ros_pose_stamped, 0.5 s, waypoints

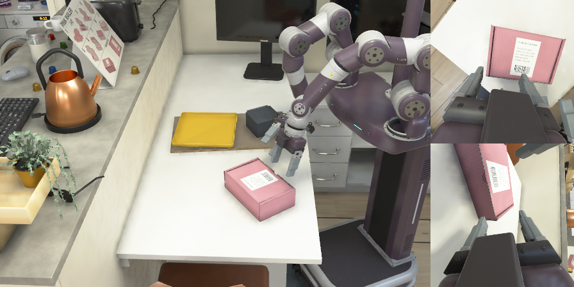R 383 -110 121, 84 31 -45, 45 8 89, 71. L 418 63 161, 31 3 -95, 15 -99 1, 80. Base. Camera 1055 1249 1164, -27 -79 -56, -93 35 -5
right_pose: {position: {x: 0.3831, y: -0.1103, z: 0.1214}, orientation: {x: 0.513, y: 0.680, z: 0.443, w: 0.281}}
right_gripper: {position: 0.0712}
left_pose: {position: {x: 0.4178, y: 0.0630, z: 0.1605}, orientation: {x: -0.985, y: -0.073, z: -0.158, w: 0.005}}
left_gripper: {position: 0.0803}
base: {forward: 0.0000, left: 0.0000, turn_left: 0.000}

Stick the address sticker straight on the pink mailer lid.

right_pose: {position: {x: 0.3813, y: -0.1642, z: 0.1712}, orientation: {x: 0.586, y: 0.680, z: 0.329, w: 0.294}}
right_gripper: {position: 0.0803}
left_pose: {position: {x: 0.3948, y: 0.1292, z: 0.1967}, orientation: {x: -0.985, y: -0.074, z: -0.156, w: 0.010}}
base: {forward: -0.0001, left: 0.0000, turn_left: 0.000}
